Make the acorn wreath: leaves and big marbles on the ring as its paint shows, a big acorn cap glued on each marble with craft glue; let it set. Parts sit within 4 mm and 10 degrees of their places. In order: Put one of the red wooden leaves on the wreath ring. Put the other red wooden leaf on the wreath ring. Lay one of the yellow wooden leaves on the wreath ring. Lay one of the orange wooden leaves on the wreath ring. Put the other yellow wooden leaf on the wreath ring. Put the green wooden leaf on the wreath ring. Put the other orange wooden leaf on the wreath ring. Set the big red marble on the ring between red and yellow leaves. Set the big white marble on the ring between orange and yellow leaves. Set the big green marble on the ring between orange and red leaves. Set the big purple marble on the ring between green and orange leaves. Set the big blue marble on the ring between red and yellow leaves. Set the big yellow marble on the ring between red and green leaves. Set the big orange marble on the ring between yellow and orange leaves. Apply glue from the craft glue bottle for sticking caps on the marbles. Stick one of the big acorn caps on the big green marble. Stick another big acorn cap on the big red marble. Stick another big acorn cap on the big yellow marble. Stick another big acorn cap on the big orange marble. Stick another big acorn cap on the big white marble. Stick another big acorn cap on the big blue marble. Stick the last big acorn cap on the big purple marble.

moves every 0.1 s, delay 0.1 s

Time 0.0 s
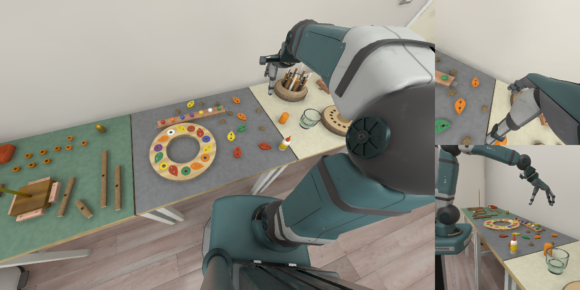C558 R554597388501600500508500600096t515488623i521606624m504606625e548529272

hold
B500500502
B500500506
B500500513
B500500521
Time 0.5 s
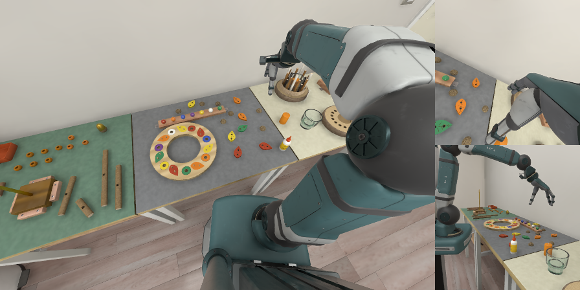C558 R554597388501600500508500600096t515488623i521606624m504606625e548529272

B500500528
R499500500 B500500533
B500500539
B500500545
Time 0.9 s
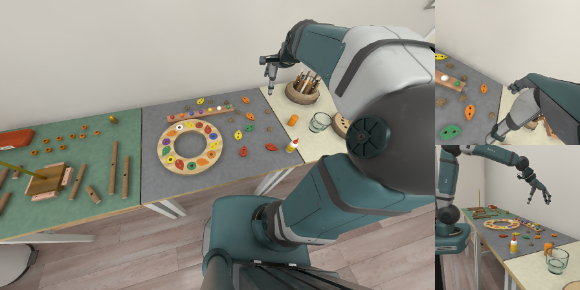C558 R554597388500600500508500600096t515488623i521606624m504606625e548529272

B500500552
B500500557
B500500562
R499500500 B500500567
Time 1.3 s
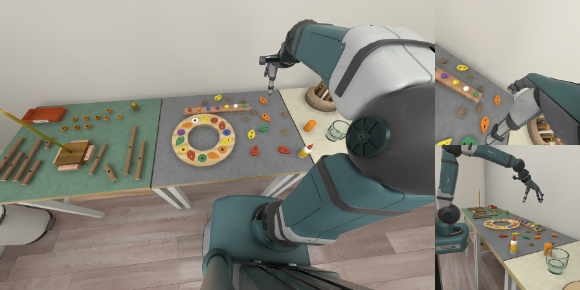C558 R554597388500600500508500600096t515488623i521606624m504606625e549529272

B500500571
B500500575
B500500578
B500500582
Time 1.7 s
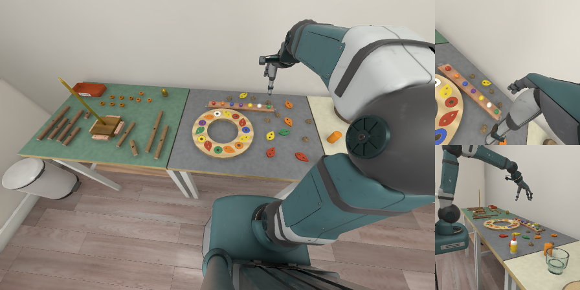C558 R554597388500600500508500600096t515488623i521606624m504606625e549529272

B500500584
B500500587
B500500588
B500500589
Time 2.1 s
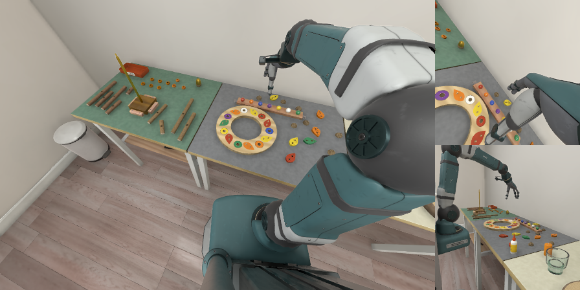C558 R554597388500600500508500600096t515488623i521606624m504606625e549529272

B500500589
B500500589
B500500589
B500500588
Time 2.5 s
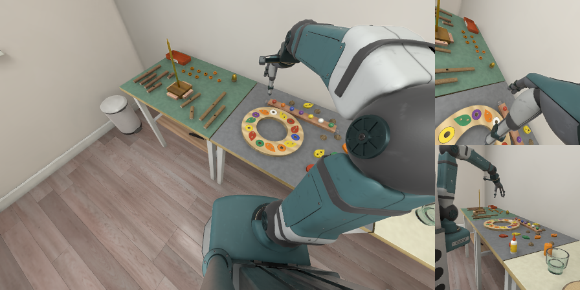C558 R554597388500600500508500600096t515488623i521606624m504606625e549529272

B500500587
B500500584
B500500582
B500500579
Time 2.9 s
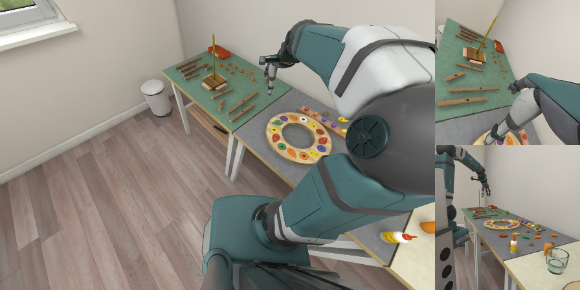C558 R554597388500600500508500600096t515488623i521606624m504606625e549529272

B500500576
B500500572
B500500566
B500500561
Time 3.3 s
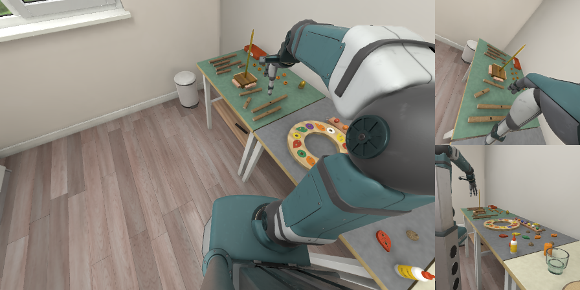C558 R554597388500600500508500600096t515488623i521606624m504606625e549529272

B500500557
B500500551
B500500546
B500500539
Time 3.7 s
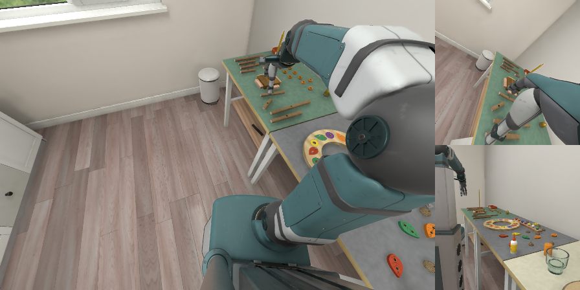C558 R554597388500600500508500600096t515488623i521606624m504606625e549529272

R501500500 B500500534
B500500527
B500500520
B500500513
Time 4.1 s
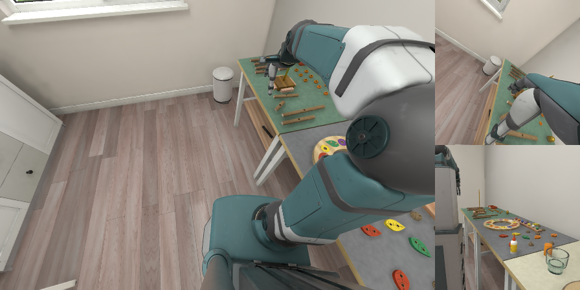C558 R554597388501600500508500600096t515488623i521606624m504606625e548529272

R501500500 B500500507
B497500502
B489500500
B479500499
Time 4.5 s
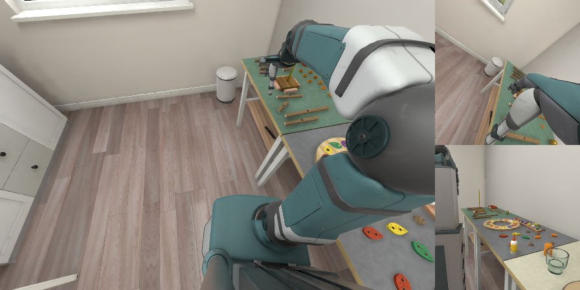C558 R554597388501600500508500600096t515488623i521606624m504606625e548529272

B468500499
B459500499
R500499499 B450500500
B443500500
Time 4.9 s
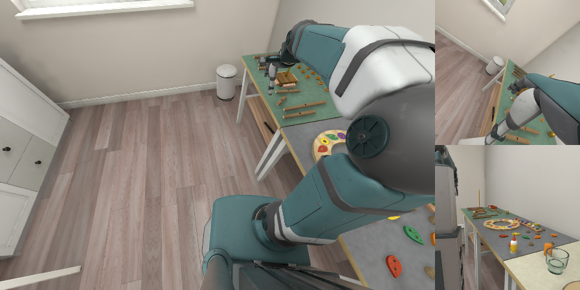C558 R554597388501600500508500600096t515488623i521606624m504606625e548529274

B437500500
B433500499
B430500499
B428500500
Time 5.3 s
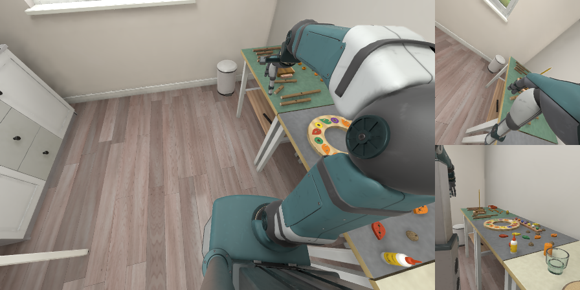C558 R554597388501600500508500600096t515488623i521606624m504606625e548529276

B428500500
B430500500
B433500500
B437500500
